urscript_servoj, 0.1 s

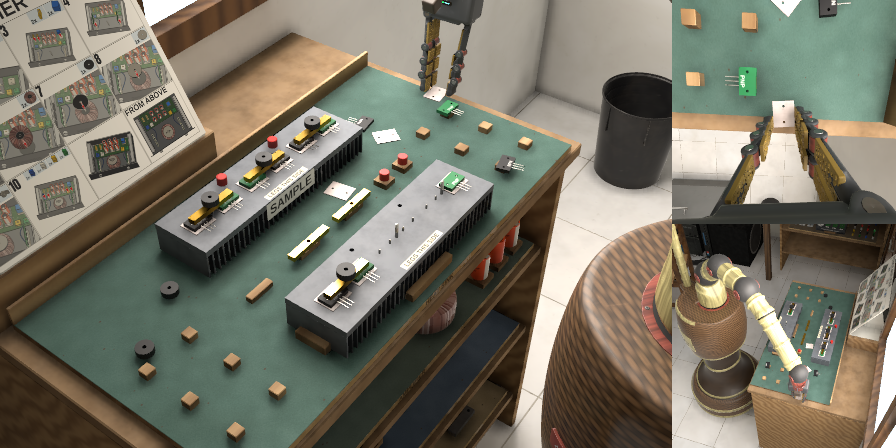R joints 89 47 26 54 8 58 45, 75 -726 34, 12 9 -99, 66 -75 2, 31. Torso joints 218. Base. Camera 616 502 890, -20 -72 -67, -96 28 -2
servoj([1.5567, 0.8162, 0.4560, 0.9437, 0.1467, 1.0102, 0.7782])
rq_move(196)
set_torso([0.218])
set_base([0.000, 0.000, 0.0000])

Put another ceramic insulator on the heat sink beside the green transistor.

servoj([1.5577, 0.8116, 0.4544, 0.9452, 0.1462, 1.0149, 0.7782])
rq_move(202)
